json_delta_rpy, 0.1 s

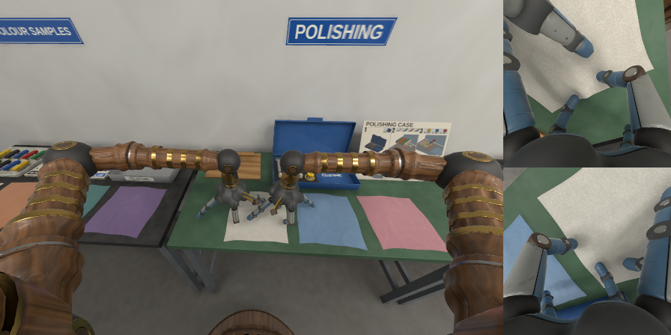R 536 -112 868, 0 0 -100, 97 26 0, 55, tips 0 -38 178, 143 0 160, 0 37 178, -143 0 160. L 537 95 868, 0 0 -100, -97 -25 0, 55, tips 0 38 178, 146 0 158, 0 -37 178, -145 0 158. Base. Camera 120 3 1494, 75 3 -66, 4 -100 0

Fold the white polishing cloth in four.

{"right": {"grip": 0.10, "thumb": {"thumb_x": 0.0, "thumb_y": 4.7, "thumb_z": -2.2}, "index": {"index_x": -3.8, "index_y": 0.0, "index_z": 3.2}, "middle": {"middle_x": 0.0, "middle_y": -5.9, "middle_z": -3.2}, "ring": {"ring_x": 3.8, "ring_y": 0.0, "ring_z": 3.2}}, "left": {"position": {"x": 0.5, "y": 0.0, "z": -0.3}, "grip": 0.09, "thumb": {"thumb_x": 0.0, "thumb_y": -5.1, "thumb_z": -2.0}, "index": {"index_x": -1.9, "index_y": 0.0, "index_z": 0.9}, "middle": {"middle_x": 0.0, "middle_y": 6.7, "middle_z": -3.6}, "ring": {"ring_x": 2.0, "ring_y": 0.0, "ring_z": 1.4}}}
